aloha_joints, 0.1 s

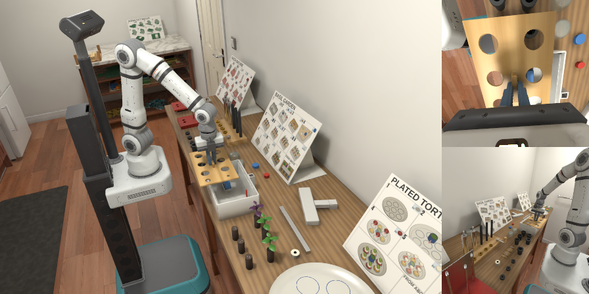R joints 41 5 129 0 47 52, 337 -239 144, 0 0 -100, 100 -6 0, 9. Torso joints 511. Base. Camera 87 -1404 920, 21 83 -51, 95 -30 -10
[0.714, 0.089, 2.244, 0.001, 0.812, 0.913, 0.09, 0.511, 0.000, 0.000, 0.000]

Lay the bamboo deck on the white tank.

[0.789, 0.132, 2.212, -0.010, 0.798, 0.847, 0.00, 0.511, 0.000, 0.000, 0.000]
